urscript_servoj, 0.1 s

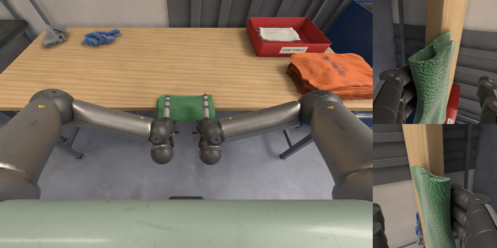R joints 70 24 -111 117 -66 -101 -5, 536 -79 807, 95 0 -32, -32 0 -95, 80, tips 0 -88 139, 23 9 146, 0 9 147, -23 10 147. L joints 70 24 -112 117 -65 -101 -5, 538 81 807, 95 0 -32, 32 0 95, 64, tips 0 75 145, 23 -9 147, 0 -7 146, -23 -9 147. Torso joints 652. Base. Head 0 57. Camera 124 0 1364, 54 0 -84, 0 -100 0
servoj([1.2183, 0.4240, -1.9410, 2.0441, -1.1476, -1.7706, -0.0893]) # right
rq_move(94) # right
set_thumb([0.000, -0.088, 0.139]) # right
set_index([0.023, 0.009, 0.146]) # right
set_middle([0.000, 0.009, 0.147]) # right
set_ring([-0.023, 0.010, 0.147]) # right
servoj([1.2301, 0.4246, -1.9517, 2.0438, -1.1393, -1.7613, -0.0911]) # left
rq_move(126) # left
set_thumb([0.000, 0.075, 0.145]) # left
set_index([0.023, -0.009, 0.147]) # left
set_middle([0.000, -0.007, 0.146]) # left
set_ring([-0.023, -0.009, 0.147]) # left
set_torso([0.652])
set_base([0.000, 0.000, 0.0000])
set_head([0.0003, 0.9996])

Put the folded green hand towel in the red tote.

rq_move(95) # right
set_thumb([0.000, -0.087, 0.139]) # right
rq_move(155) # left
set_thumb([0.000, 0.060, 0.151]) # left
set_index([0.023, -0.009, 0.146]) # left
set_middle([0.000, -0.006, 0.145]) # left
